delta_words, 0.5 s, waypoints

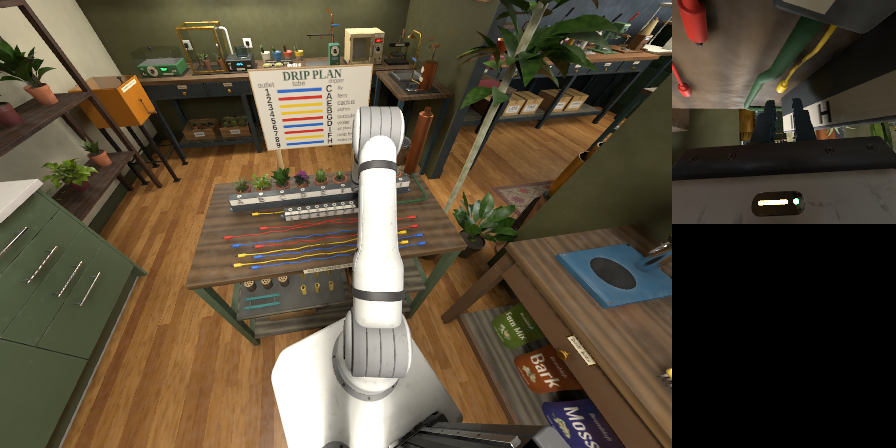R 229 665 757, 63 64 44, -57 -1 82, 19. Base. Head -26 49. Camera 719, 0 75 66, 100 0 0

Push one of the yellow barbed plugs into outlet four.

R right 36 down 41 away 23 ccw 4 open 6 B500500500
